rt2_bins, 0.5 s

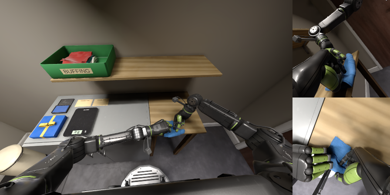R 351 -217 840, -73 35 -58, 63 2 -78, 12, tips 15 28 124, 15 67 125, 6 43 74, -10 40 66, -22 39 59. L 351 -183 828, 16 -66 -73, -16 71 -68, 0, tips 21 -44 80, 20 -40 121, 6 -43 74, -10 -40 66, -22 -38 60. Base. Camera 101 -8 1441, 67 -5 -74, -8 -100 0

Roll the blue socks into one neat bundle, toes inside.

0 132 127 129 128 126 128 222 128 128 128 128 128 128 128 128 128 128 128 128 128 128 128 128 128 128 128 128 128 255 128 128 128 128 128 129 128 128 128 128 128 128 128 128 128 128 128 128
